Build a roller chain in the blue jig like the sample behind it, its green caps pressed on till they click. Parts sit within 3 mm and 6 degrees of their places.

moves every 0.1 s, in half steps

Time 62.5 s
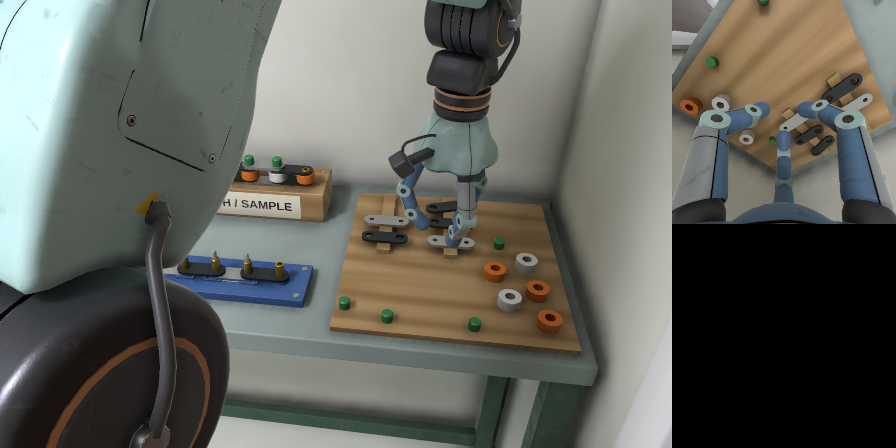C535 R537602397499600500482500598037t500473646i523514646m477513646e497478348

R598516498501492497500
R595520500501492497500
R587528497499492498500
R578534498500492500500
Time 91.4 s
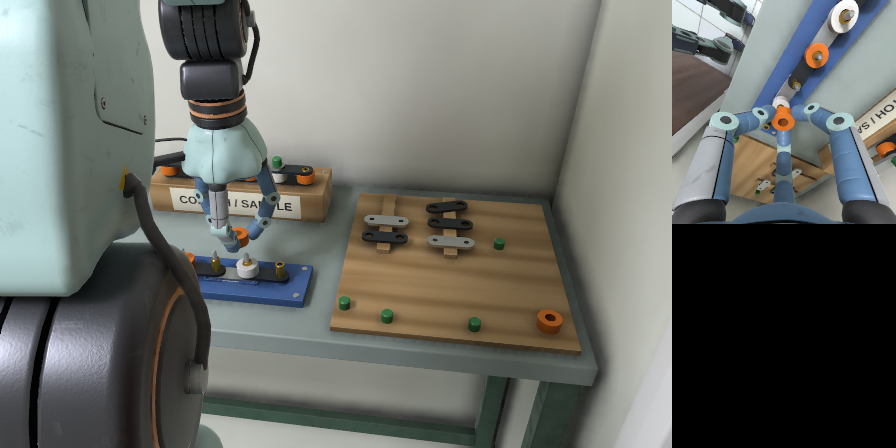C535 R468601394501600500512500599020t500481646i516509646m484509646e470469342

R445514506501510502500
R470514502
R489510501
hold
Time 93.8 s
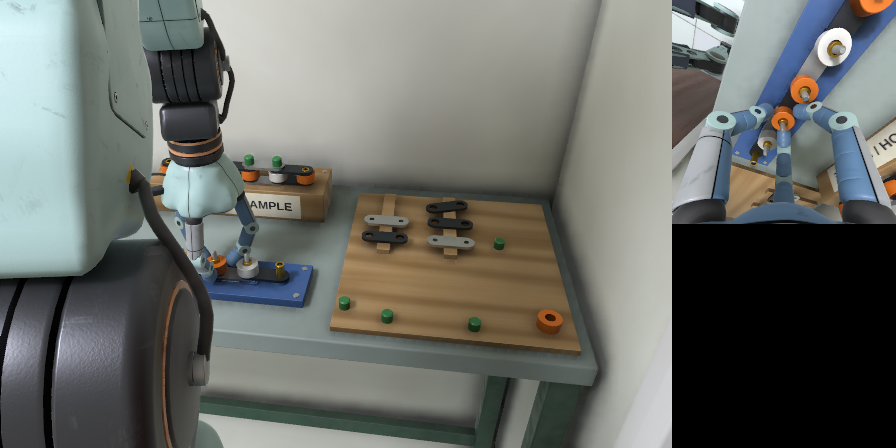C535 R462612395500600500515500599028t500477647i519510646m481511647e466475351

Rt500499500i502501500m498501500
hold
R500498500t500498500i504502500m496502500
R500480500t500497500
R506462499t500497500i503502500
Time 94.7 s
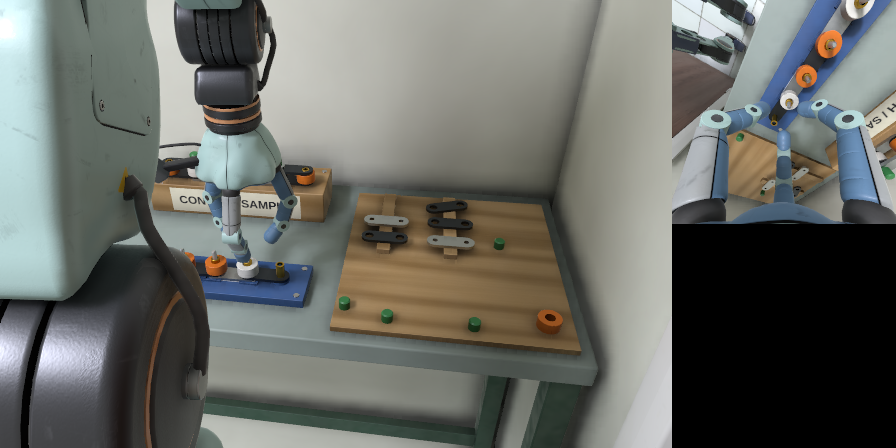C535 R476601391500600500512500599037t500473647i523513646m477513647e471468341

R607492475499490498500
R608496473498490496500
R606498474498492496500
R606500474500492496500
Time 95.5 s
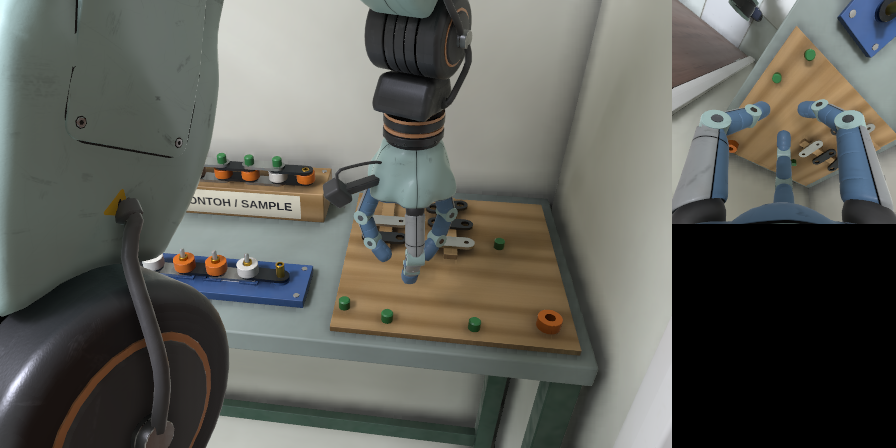C535 R523601379502600500499500600038t500473647i523513646m477513647e488469337

R606510474498490496500
R604512475500492496500
R606518474500492496500
R606522474500492496500
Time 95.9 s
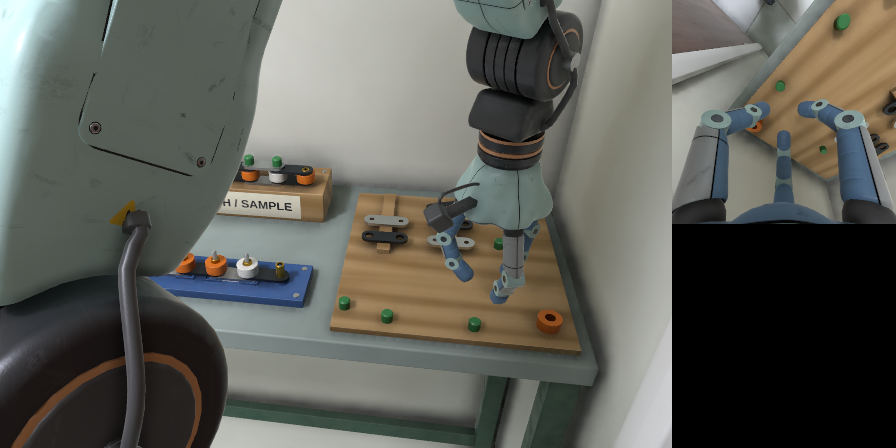C535 R546604373504600500492500600038t500473647i523513646m477513647e500473338

R594528478498492496500
R578532481498494496500
R548530488
R522524495
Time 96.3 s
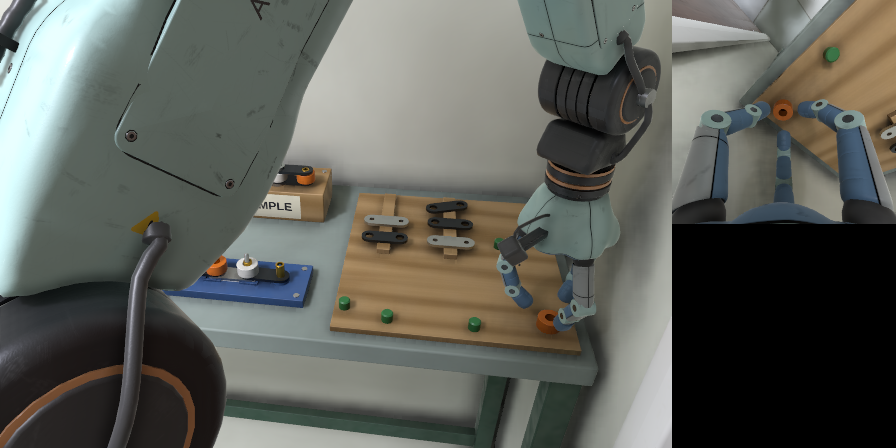C535 R560610369505600499489501599038t500473647i523513646m477513647e511480340

R506512499
R500504500
R498502501500498500500
hold
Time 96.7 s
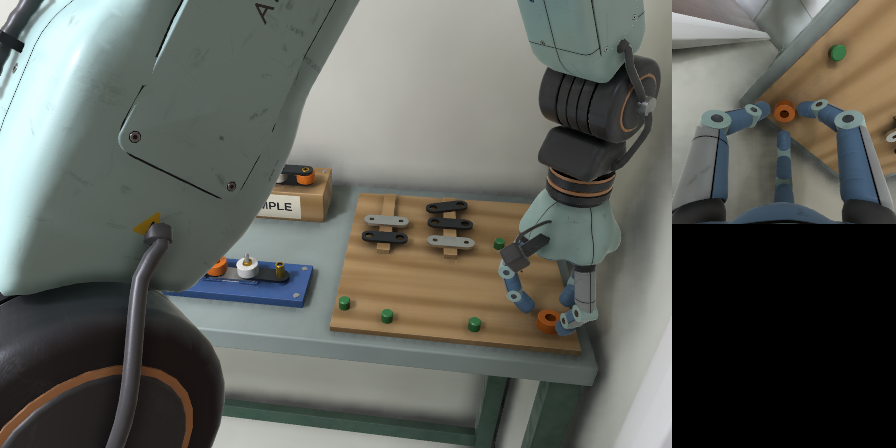C535 R561611369505600499488501599038t500473647i523513646m477513647e512481340

R500500500
R500500500
R500510500
R500520500t500505500i496498500m505497500
R501518502
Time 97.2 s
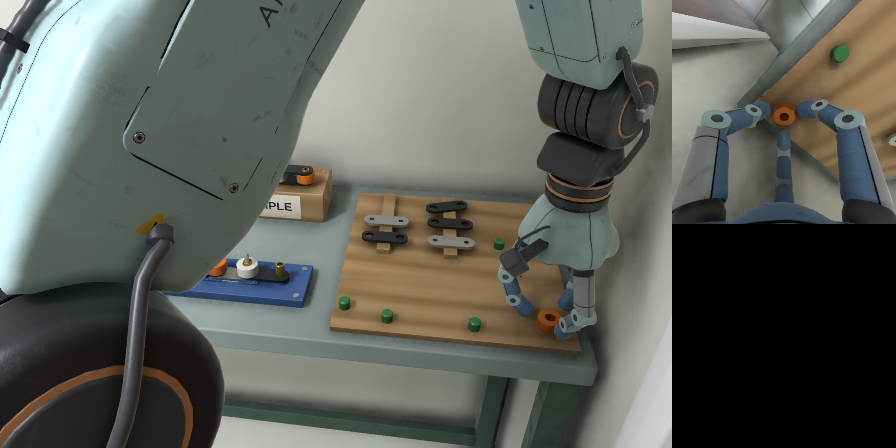C535 R561613369505600499488501599036t500474647i523513646m477513647e513482341

R501512502t500505500i496498500m505497500
Rt500505500i496498500m505497500
Rt500505500i496498500m505497500
Rt500505500i496498500m505497500
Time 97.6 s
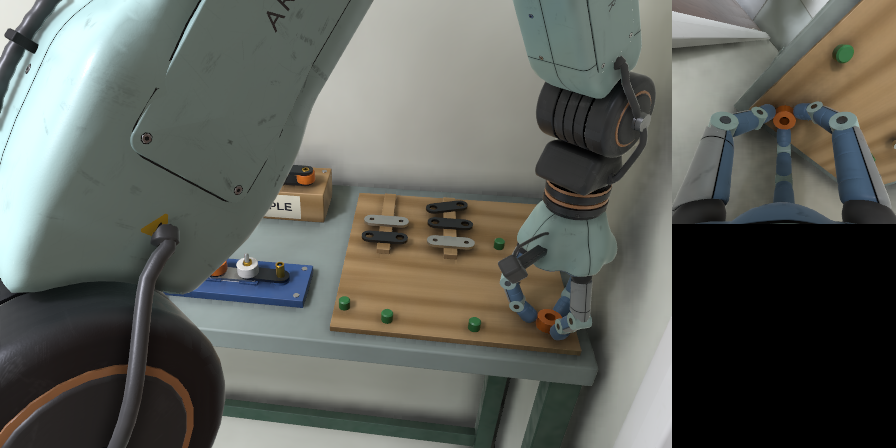C535 R561615369505600499488501599024t500481647i518511647m483510647e514483342

R499498498t500502499i498499499m503498498
R494486501500502500500t500505497i493496496m508496495
R482470505t500509495i488493493m513493492
R452462512500504500500t500511495i486492493m514492492
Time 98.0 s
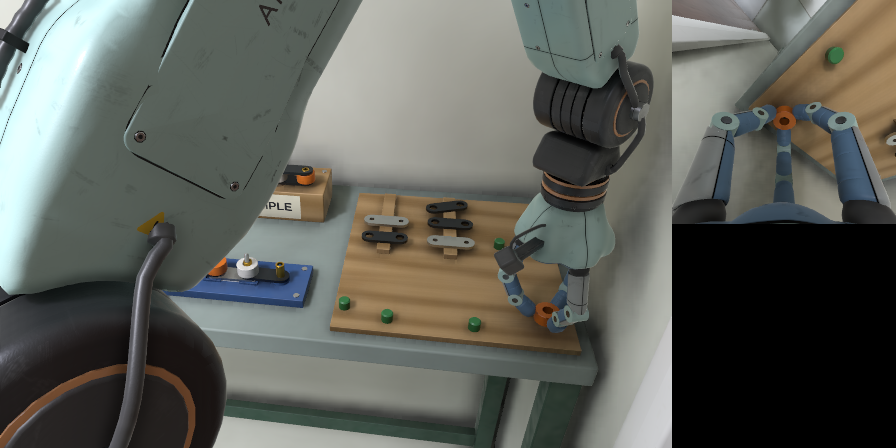C535 R559612370505600499489501599021t500482646i517510646m484509646e511481341

R424458519500508500500i487493494
R407466526501510502500
R401474527501510502500
R399482528499510503500
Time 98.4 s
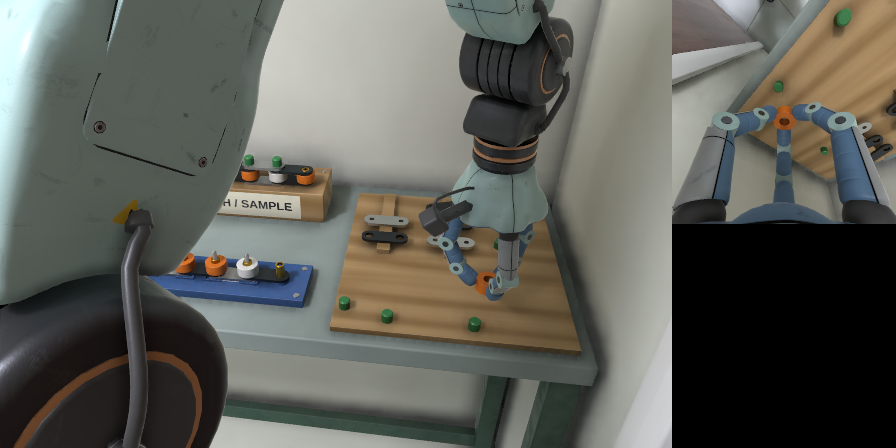C535 R540604375505600500495501600021t500482646i517509646m484509646e498473339

R397486527499510503500
R399492526501510502500
R397494527501510502500
R398498529499510503500
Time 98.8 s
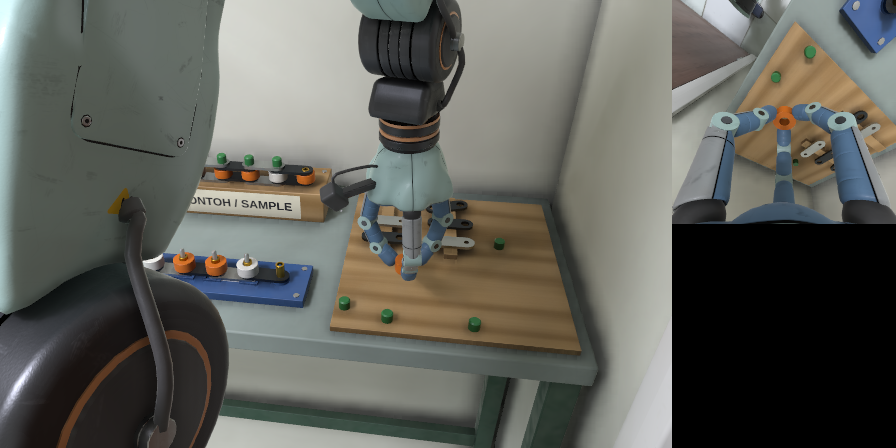C535 R518602381505600499503501600021t500482646i517509646m484509646e487469338

R398500529499512503500
R398504529501510502500
R399506528502510504500
R407510526502510504500
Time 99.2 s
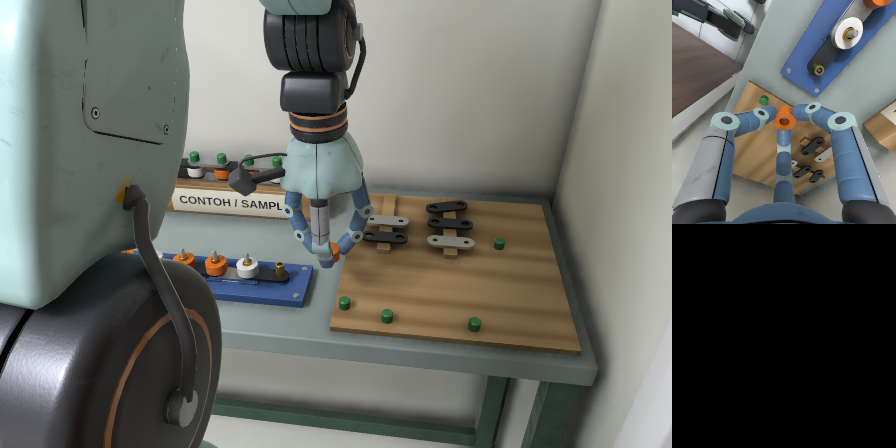C535 R495602387504600499511501599021t500482646i517509646m484509646e478469340

R422516523501508502500
R447518514
R471516509499502503500
R490508503
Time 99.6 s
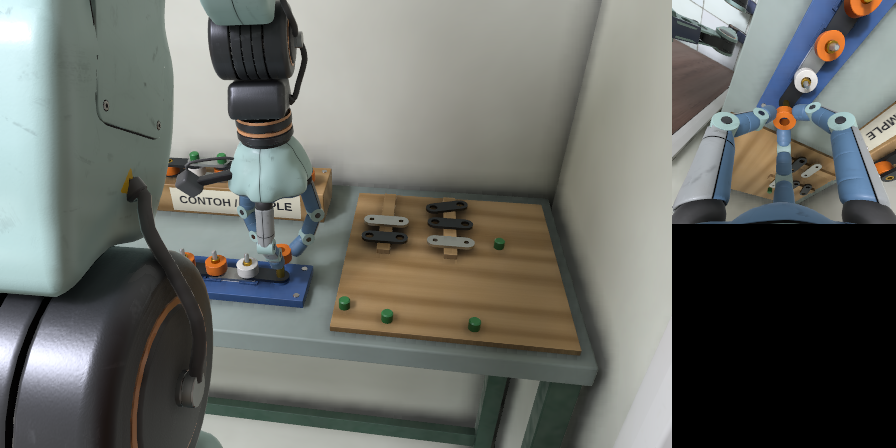C535 R483606391503600499515501599021t500482646i517509646m484509646e474471344

R498504501
hold
hold
R500502500501500502500
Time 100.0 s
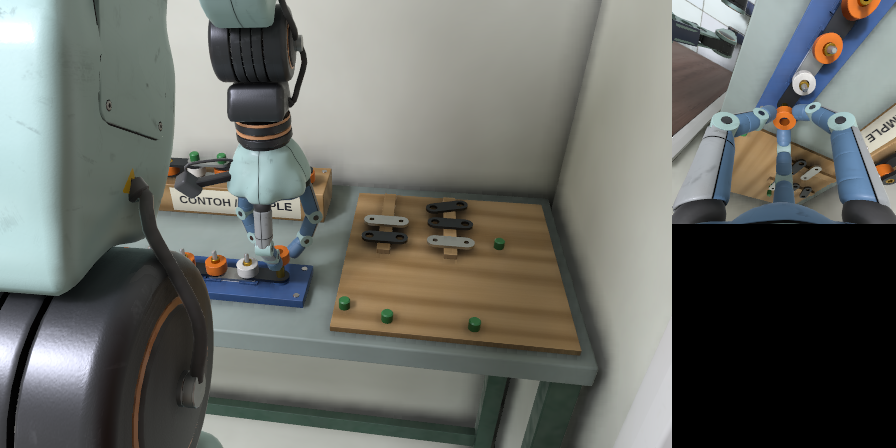C535 R482606391503600499515501599021t500482646i517509646m484509646e474471345

R502504499
R502504499501500502500
R500504500
R500508500
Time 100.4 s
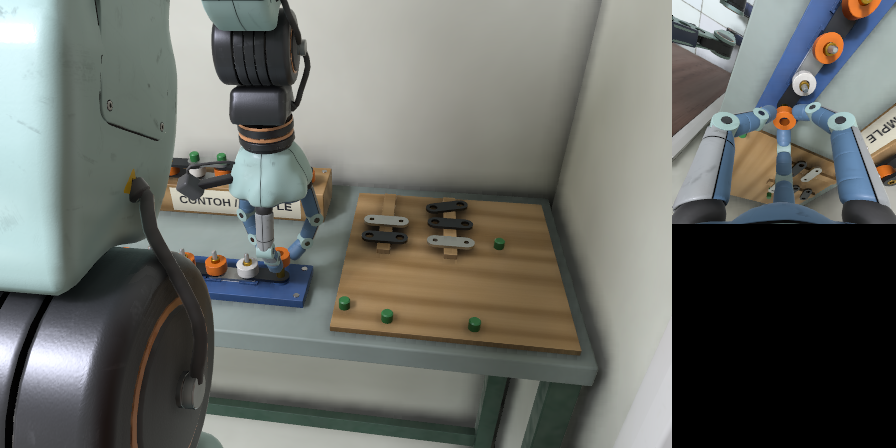C535 R483607391501600499515500599021t500482646i517509646m484509646e475471345

R500508500
R500506500
hold
hold
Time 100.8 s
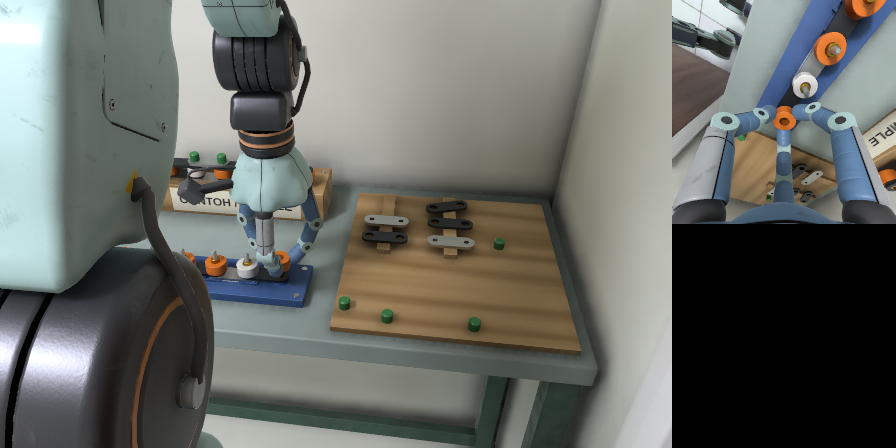C535 R483609391501600499515500599021t500482646i517509646m484509646e475472346

Ri487494494m513492494
hold
R500508500
R500518500
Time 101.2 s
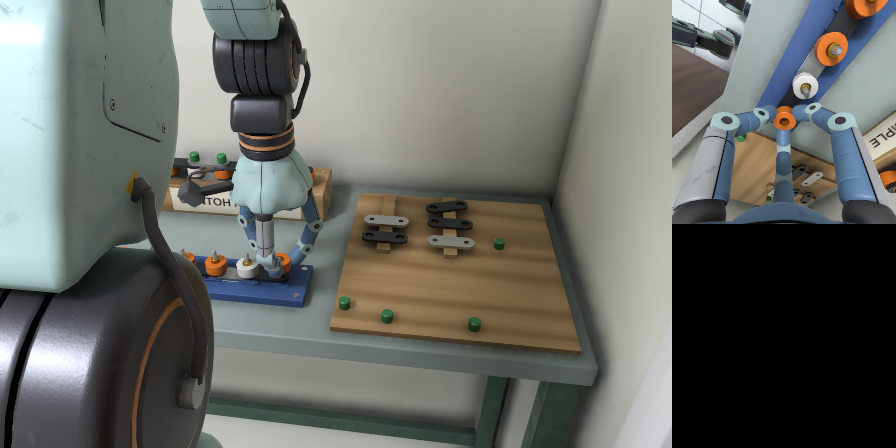C535 R483610391501600499515500599021t500482646i516510646m484509647e475472347

R500518500
R500514500t500507497i490495496m511494495
Rt500502499i497498499m504498499
Rt500499500i501500500m499501500
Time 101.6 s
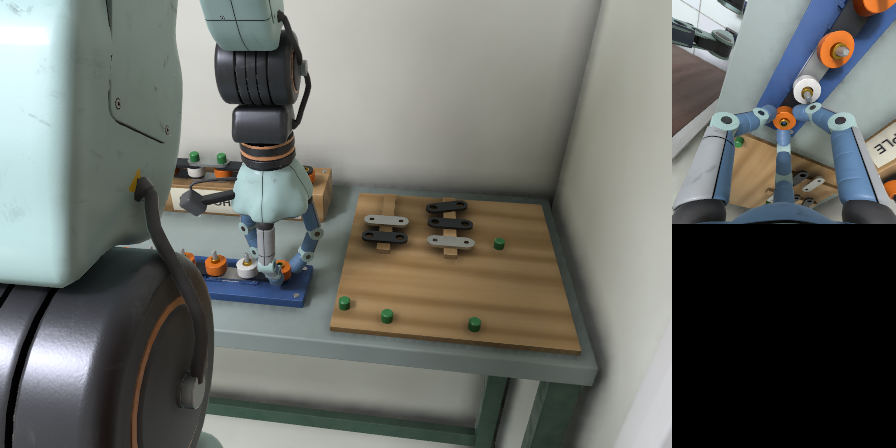C535 R483612391501600499515500599022t500482646i517510646m483509647e475474349

Rt500497500i503501500m497502500
Rt500496500i503502500m496502500
hold
Ri501501500m497502500
Rt500498500i501500500
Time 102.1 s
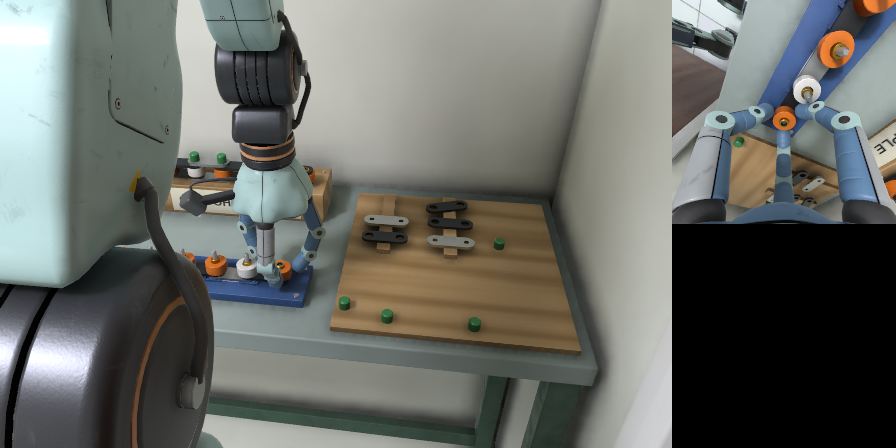C535 R483612391501600499515500599030t500477646i520512646m479512647e475474349

R500498500i501500500
R500482500
R500464500501500502500
R500458500
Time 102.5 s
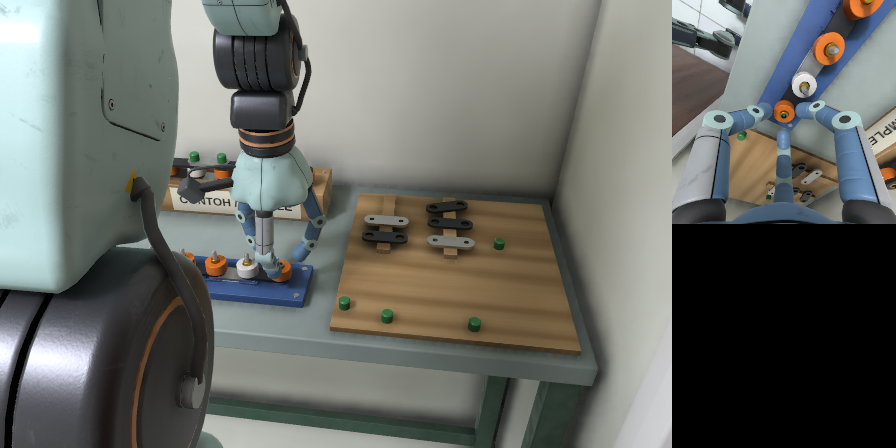C535 R483607391501600500515500599032t500476646i521512646m478512647e475472346

R500462500501500502500
R500478500
R500492500
hold
hold
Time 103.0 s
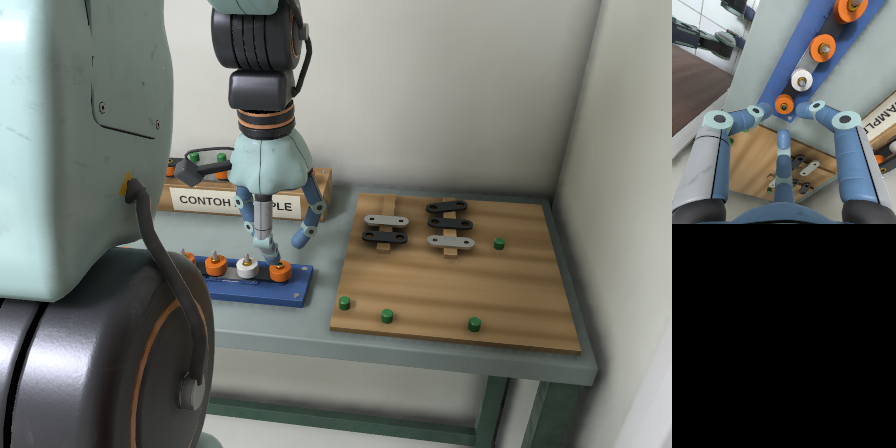C535 R482603391500600500515500599033t500476646i521512646m478512647e475469342

Rt500497501i503502501m498501500
Rt500483505i515509505m486508504
Rt500467505i532518505m468519504
Rt500454500i539522500m459524500
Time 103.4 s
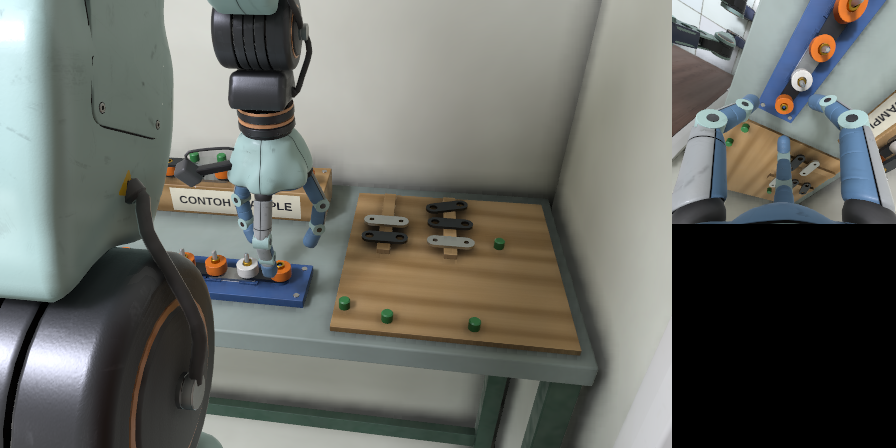C535 R482603391500600500515500599080t500452652i542524652m458524652e475469342

Rt500458496i536521496m464521496
Rt500475496i523513495
Rt500489497
hold
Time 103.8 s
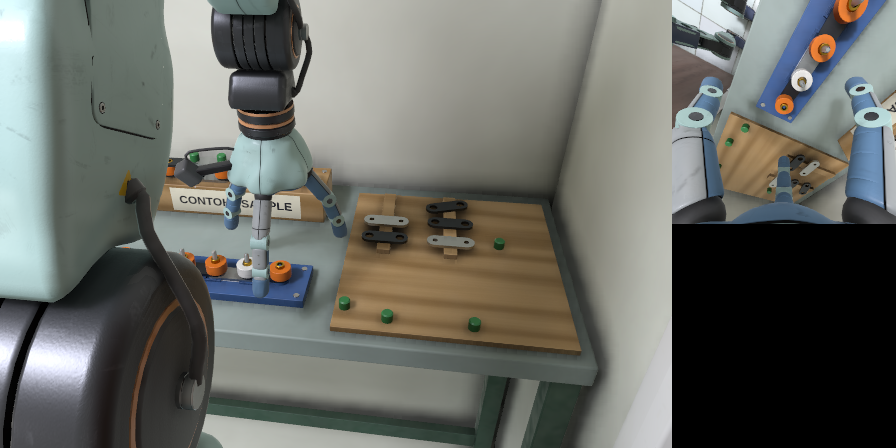C535 R482603391500600500515500599142t500419647i570540647m430540647e475469342

Ri501501499m499501499
R507500505t500513500i490495499m510495499
R520500512t500513500
R530502518t500511499i491495499m509495499
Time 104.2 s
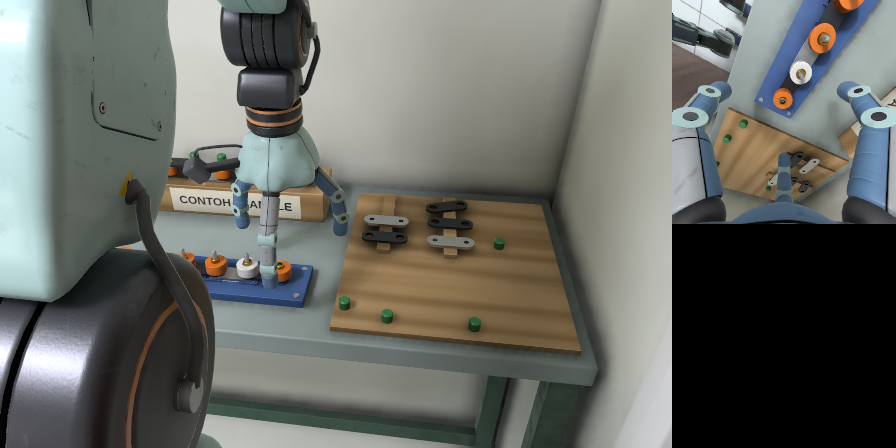C535 R485603393500600500515500599125t500430647i561536647m439536647e475470342

R533502519t500506499i491495499m509494499
R534502521t500505500i490494500m510494500
R533502519498500501500t500505500i489494500m511494500
R533502519t500506500i489493500m511494500
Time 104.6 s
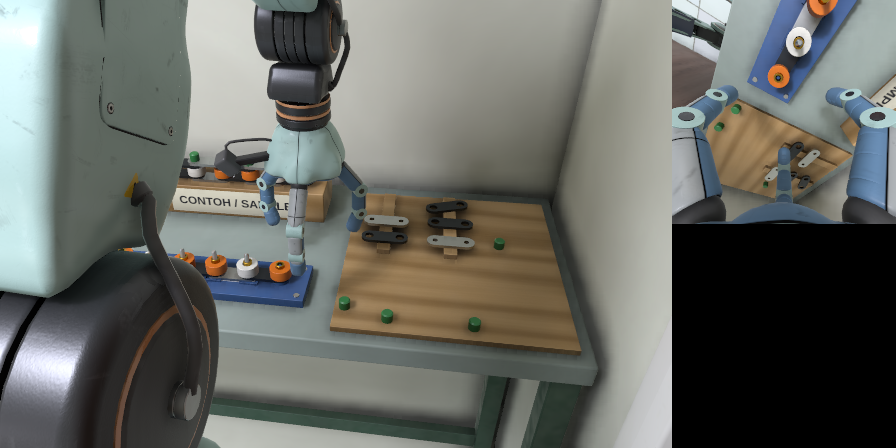C535 R493603397499600499515501599103t500437647i550529646m450529646e479472346

R533502519t500507500i489494500m511494500
R531504520499500498500t500508500i489494500m511494500
R531504520t500508500i489494495m510494495
R533504519t500509500i490494491m510494491
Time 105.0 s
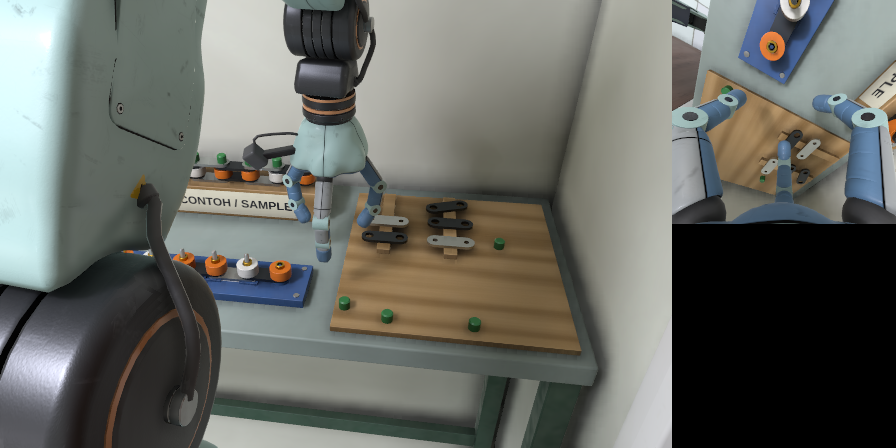C535 R500604401500600498516502599076t500446647i536521644m464521644e482475349

R533506519500500500500t500509500i489493487m511493487
R531506520t500510498i496497494m504497494
R530508518498500501500t500512493i496498495m504498495
R531508520t500512489
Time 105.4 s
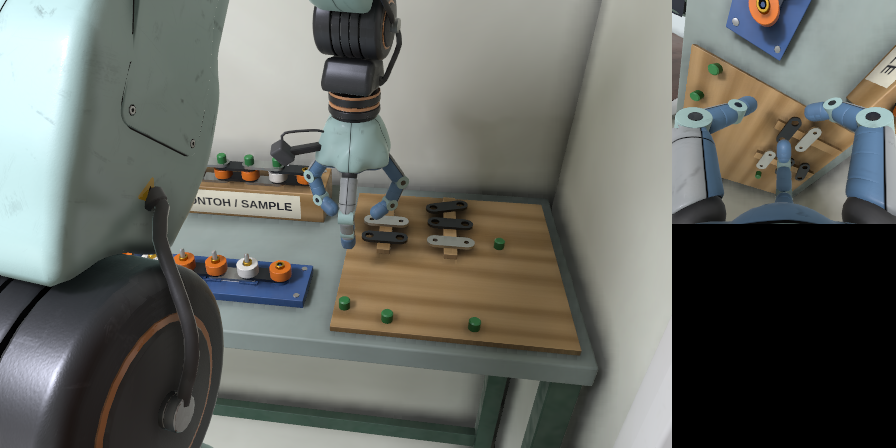C535 R507606405499600498516503599054t500460642i528516634m472516634e485478352

R530510518t500511490i500500499m500500499
R530512518499500498500t500506499i496498498m504497498
R530514518t500498503i500500499m500500499
R529516516t500500499
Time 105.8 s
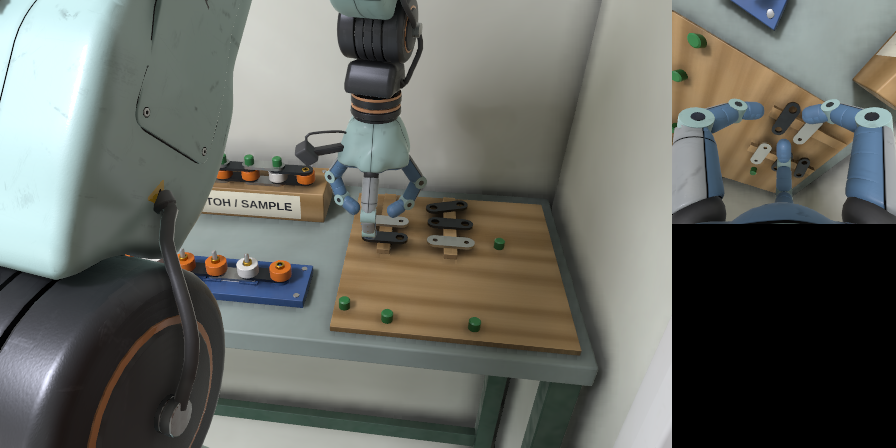C535 R513608409500600497516503599047t500466639i526515632m474515632e489482356

R526520516t500501496i500500499m501500499
R520524512500500500500t500504497i495497498m505497498
R513524507t500501497i501500500m499500500
R506518503i502501501m498501501
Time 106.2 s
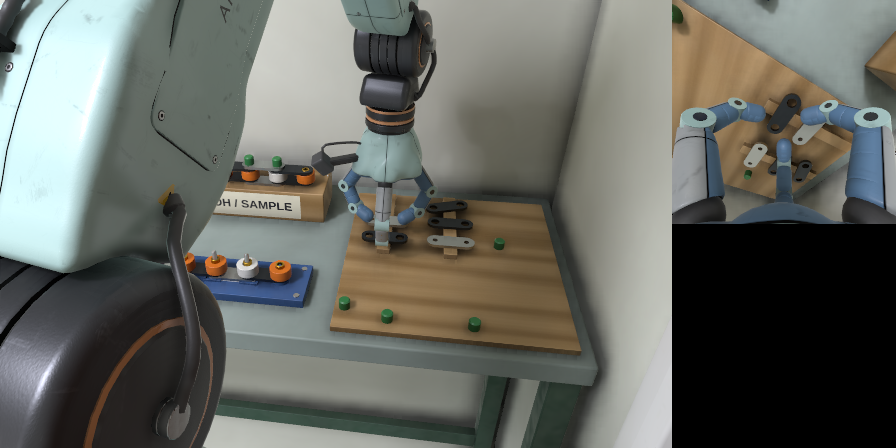C535 R517613411500600496516504599043t500469634i525515631m475514631e492487360

hold
hold
R500500500
hold
R500506500
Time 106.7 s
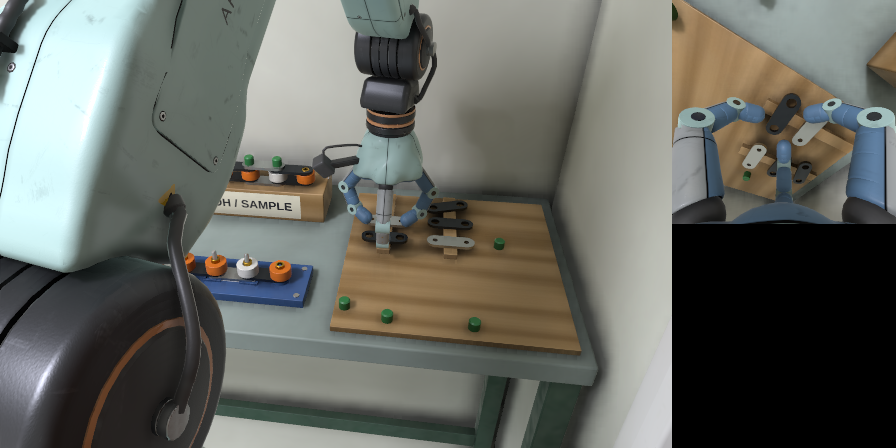C535 R517614412500600497516503599047t500468633i527516632m473516632e493487360

R500514500
R500518500
R500514500
hold
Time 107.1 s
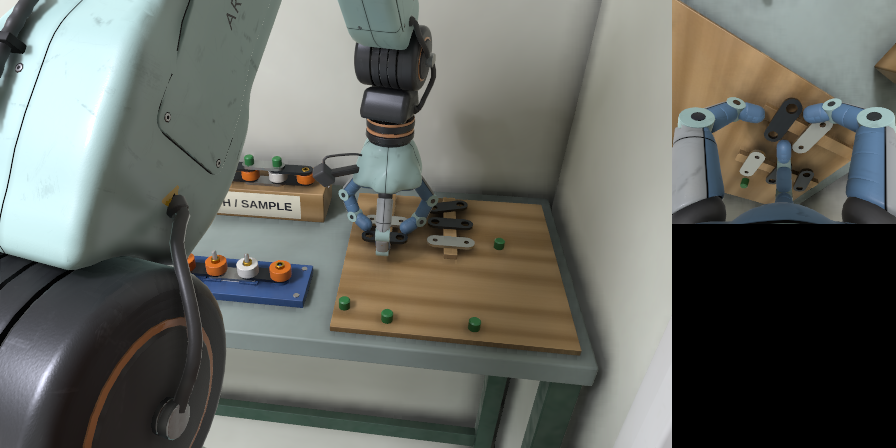C535 R517617412500600497516503599047t500468633i527516632m473516632e493489362

R500502500
Rt500504500i496498500m504498500
hold
Ri496498500m504498500
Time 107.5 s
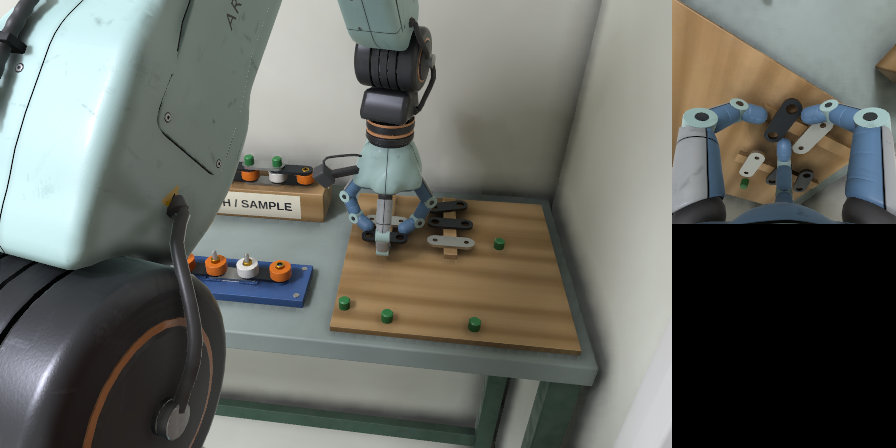C535 R517617412500600497516503599040t500472633i524514632m476514632e493489362

Rt500506500i496498500m504497500
Ri496497500m504497500
Rt500505500i496497500m504497500
Rt500503500i496497500m504498500
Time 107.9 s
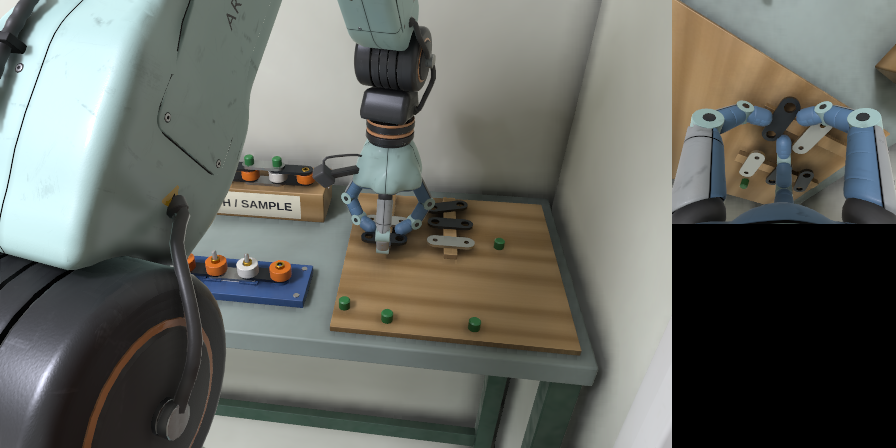C535 R517617412500600497516503599030t500477633i520512633m480511633e493489362

Rt500498500i496498500m504498500
Ri496498500m504497500
Ri496497500m504497500
Ri496497500m504497500
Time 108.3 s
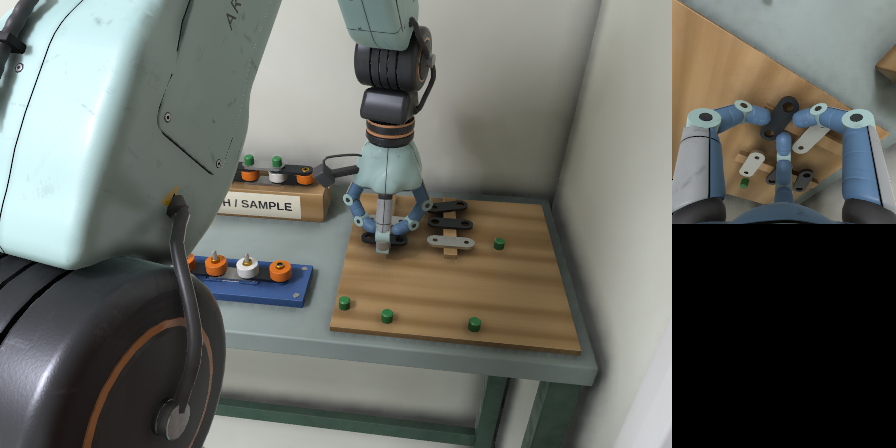C535 R517617412500600497516503599026t500475633i516509633m484509633e493489362

Rt500502499i499499499m501500499
Rt500505498i497498498m503499498
hold
R500498500i496498498m504498498
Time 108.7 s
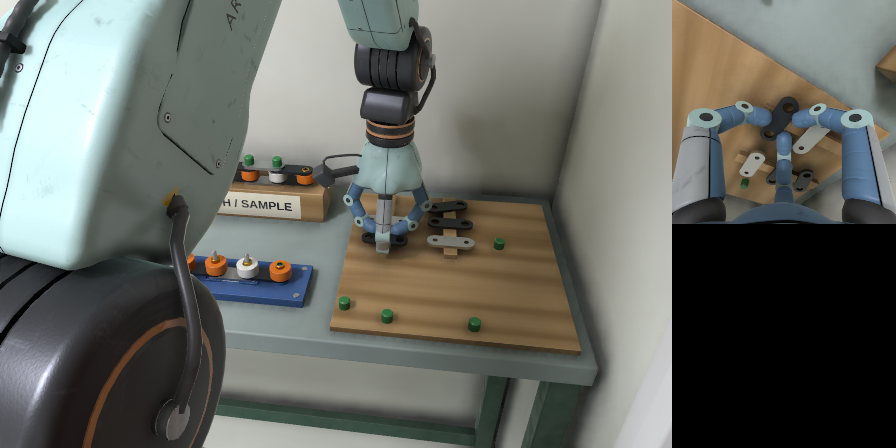C535 R517617412500600497516503599024t500476632i516510633m485509633e493489362

R497490499i496497497m504497497
R490478498
R466464495m502497498
R442456492498500501500t500504498m502498499
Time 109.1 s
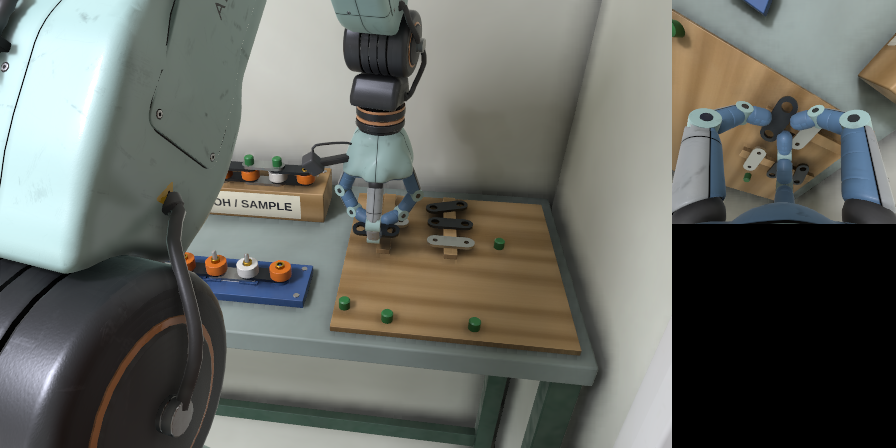C535 R512611411500600497516503599021t500476633i514508631m487508631e491486360

R422460489
R414470487498502501500i498498499m502498499
R408478488t500505498
R408482488i497498499m502498499
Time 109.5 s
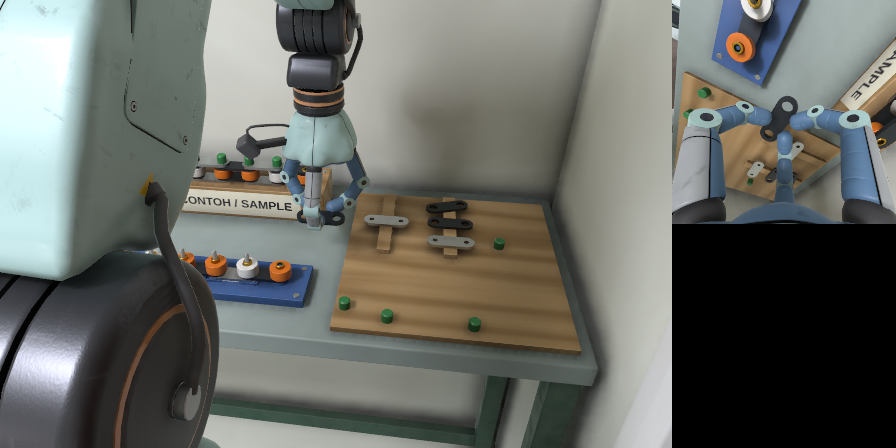C535 R493605408500600496517504599020t500477633i513508631m488508631e481479355

R406486488498500501500t500505497
R408490488
R407494486
R405496487
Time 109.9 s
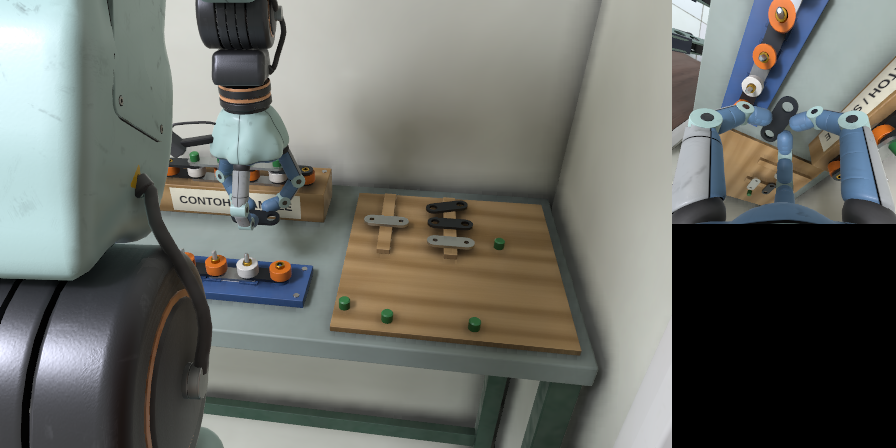C535 R472603405500600496517504598019t500477633i512509631m488509631e472475352

R407498486498500501500
R405498487
R405502487
R409506487
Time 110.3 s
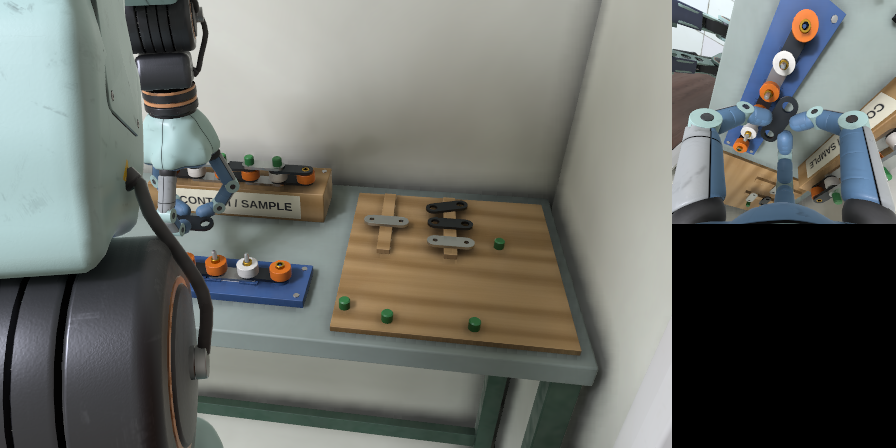C535 R451603403500600495517505598019t500477633i512509631m488509631e463475351

R411512486
R419516488
R444516493499500503500
R473514496
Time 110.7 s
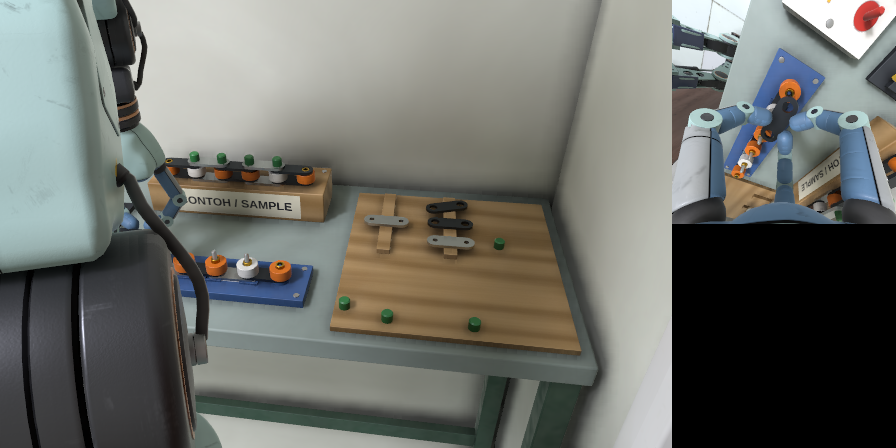C535 R437607401499600494517506598019t500477633i512509631m488509631e456476352

R490508498
hold
hold
hold
R501508502495502503500
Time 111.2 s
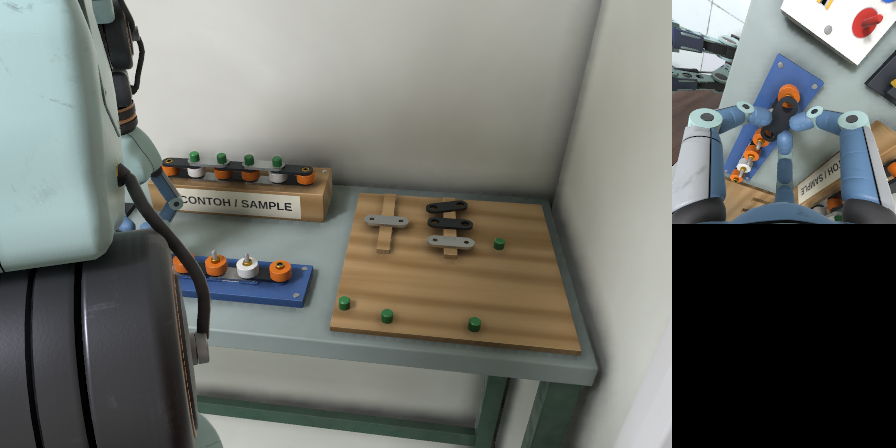C535 R436607400499600495517506598019t500477633i512509631m488509631e455477353

R501518502492502502500
R499518503494500501500
R498514501
R500512500
